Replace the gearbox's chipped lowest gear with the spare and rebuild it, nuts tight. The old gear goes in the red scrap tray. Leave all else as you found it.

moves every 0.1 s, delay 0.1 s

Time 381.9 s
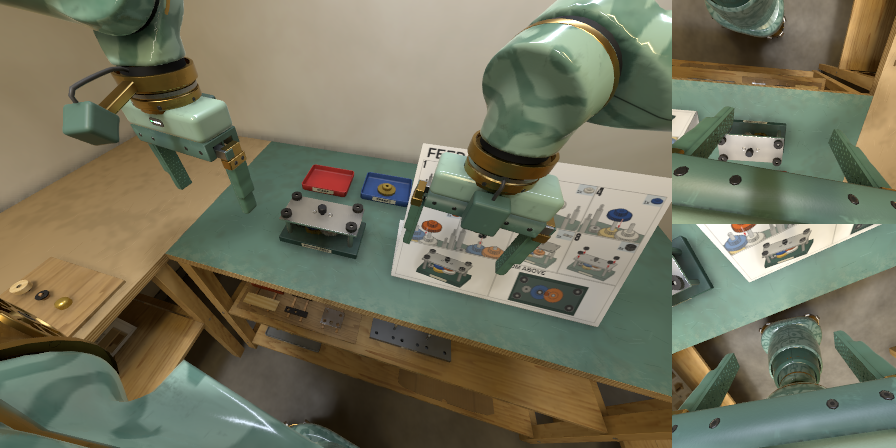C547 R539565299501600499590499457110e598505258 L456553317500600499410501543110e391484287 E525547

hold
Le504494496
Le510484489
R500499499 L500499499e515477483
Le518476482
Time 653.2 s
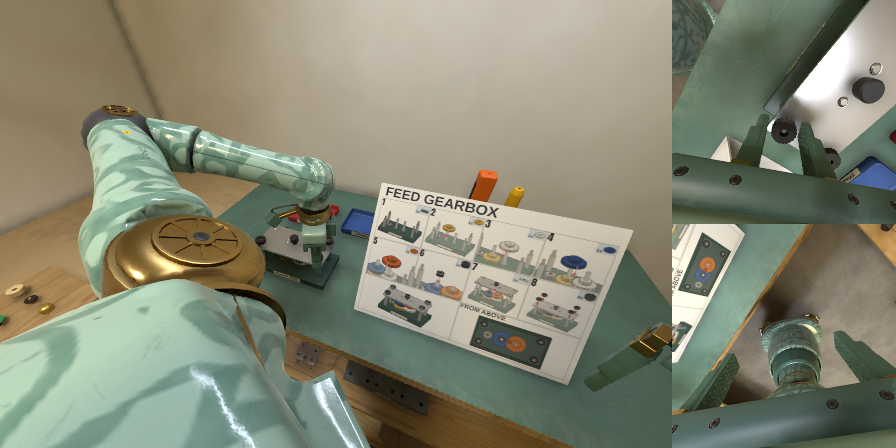C538 R572568258500600499546499411110e594508190 L488606351500600500486500599035e419528342 E562539

L500499499500442500500
L500500500500442499500
L499500500500441499500e500498499
L499499500500445500500
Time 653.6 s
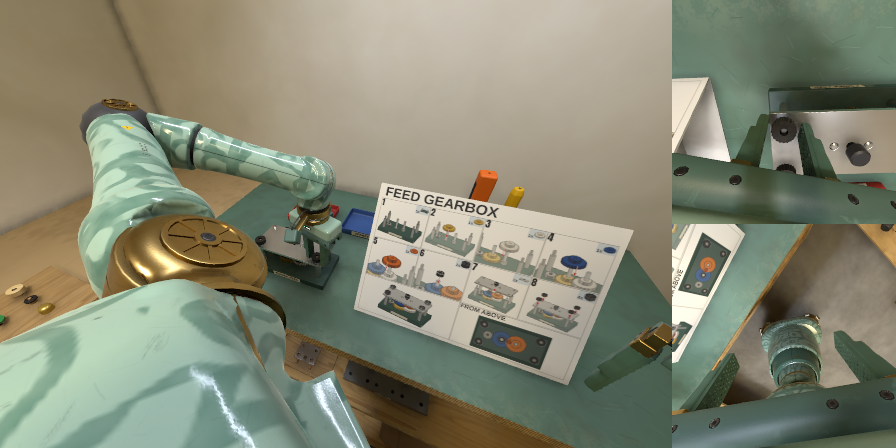C538 R572568258500600499546499411110e594508190 L488606351500600500415500553035e420526342 E562539

L500499499500462500500
L500500499500481500465
L500500500500493500500
hold
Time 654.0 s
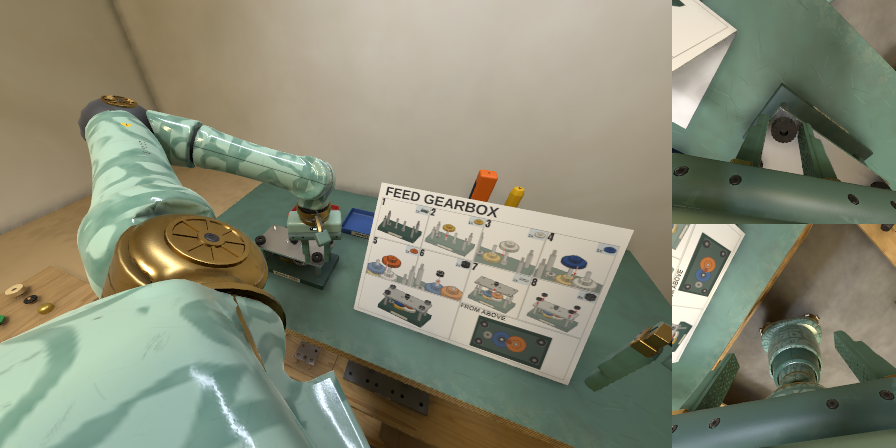C538 R572567258500600499546499411110e594508190 L488605351500600500400500497026e420525342 E562539

hold
L500500500500505500500
L499500500500525500500
L499500500500547500500e498505499
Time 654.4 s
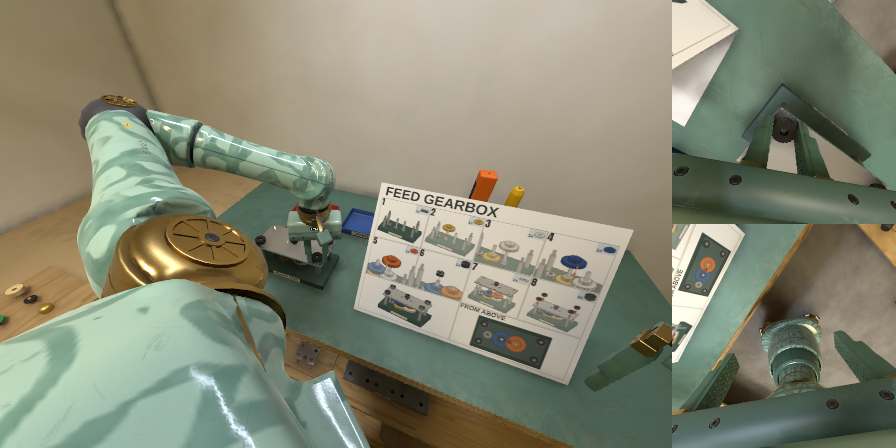C538 R572567258500600499546499411110e594508190 L488605351500600500400500503025e420525342 E562539

L499500500500557500500
L500500500500560500500
L500500500500560501500e500504501
L500500500500559501500
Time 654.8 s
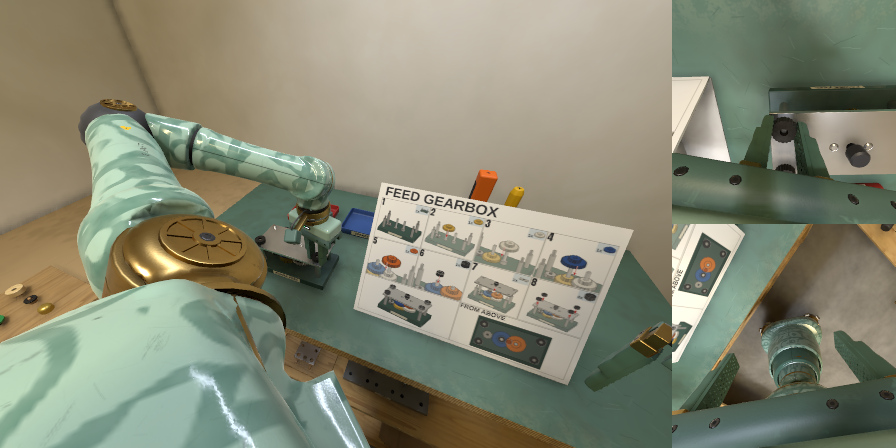C538 R572567258500600499546499411110e594508190 L488605351500600500436500577025e420527342 E562539

L499500500500559501500
L499500500500560500500e498505499
L499500500500560500500
L500500500500560501500
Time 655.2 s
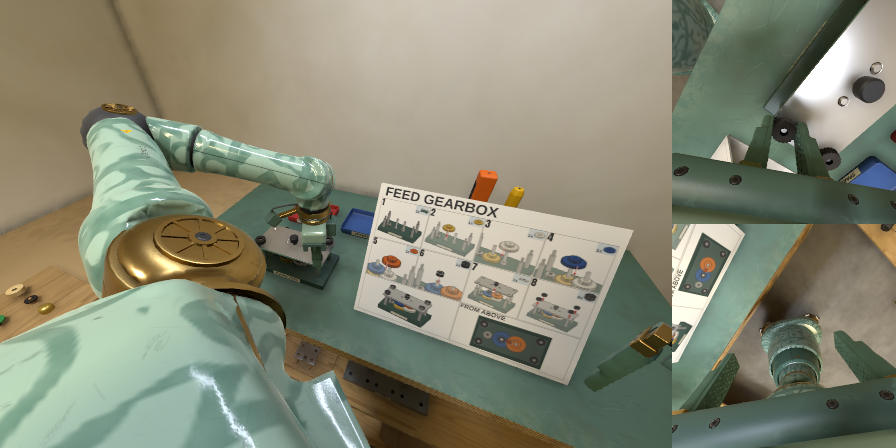C538 R572568258500600499546499411110e594508190 L488606351500600500509500600025e419529342 E562539

L500500500500560501500e500504501
L500500500500560500500
L499500500500559500500
L499500500500559500500e499505499
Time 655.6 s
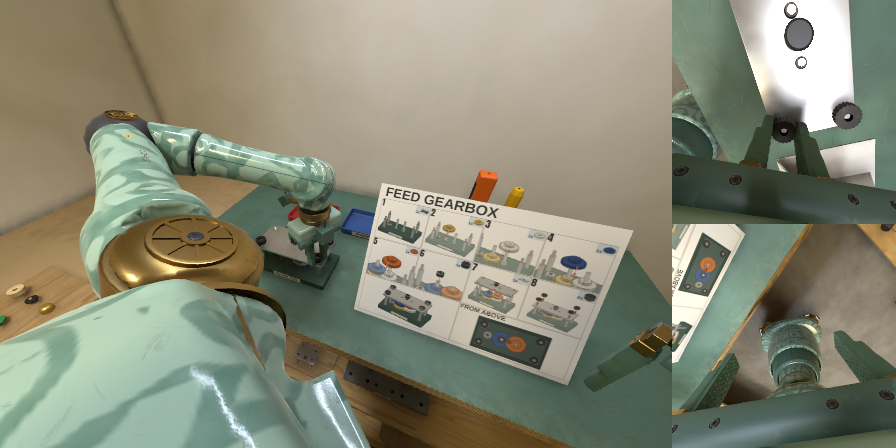C538 R572568258500600499546499411110e594508190 L488606351500600500584500554025e419530342 E562539

L500500500500559500500
L500500500500560501500
L500500500500560501500e498503500
L499500500500559501500
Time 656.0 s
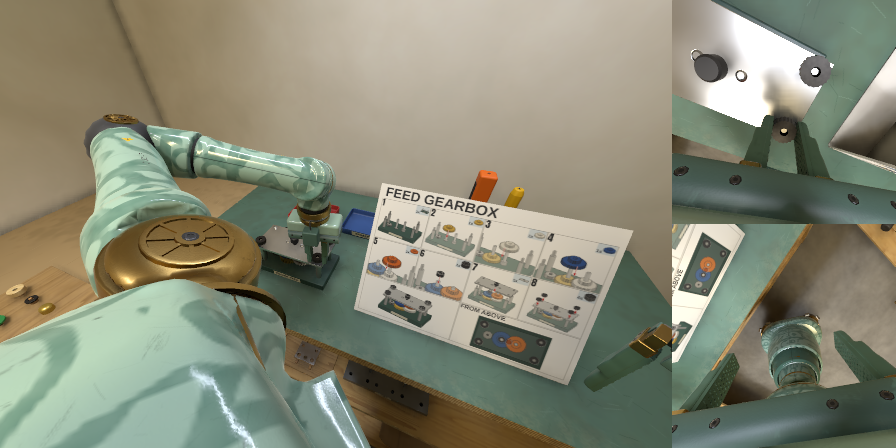C538 R572568258500600499546499411110e594508190 L488606351500600500595500469025e419531342 E562539

L499500500500559501500
L499500500500560501500e499505500
L500500500500560500500
L500500500500556500500
